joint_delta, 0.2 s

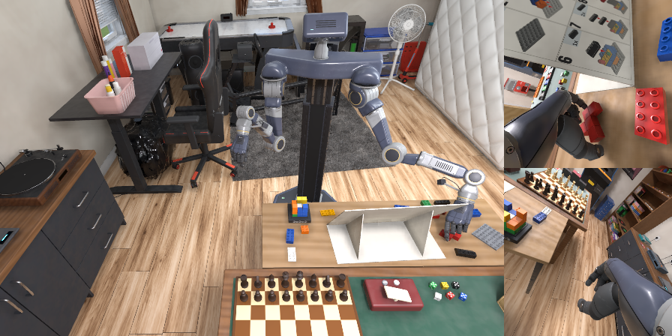R joints -6 12 34 131 11 -108 -23, 380 -282 162, 0 0 -100, 100 0 0, 16, tips 15 25 124, 15 69 125, 7 43 74, -10 40 66, -21 39 60. L joints 52 51 26 39 19 -82 -109, 446 639 20, 13 22 -97, -85 52 0, 53, tips 15 -1 124, 15 -93 125, 6 -44 74, -10 -40 66, -21 -39 60. Torso joints 561. Base. Camera 1384 126 1021, -72 -27 -64, -30 95 -5

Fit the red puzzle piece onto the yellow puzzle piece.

R500500500500500500500501t500500500i500500500m500500500l500500500 L500500500500500500500492t500494500i500506500m500500499r500500500l500500500 B500500500
